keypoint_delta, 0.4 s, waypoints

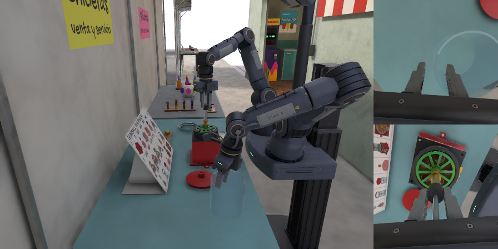R 89 343 1222, 1 100 -1, 93 0 36, 25. L 111 488 758, -17 98 13, 58 -1 82, 33. Base. Camera 641, -1 34 94, 100 2 0

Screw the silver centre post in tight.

R499498500489500542510500463 L500500501499500498499499498 B500500500
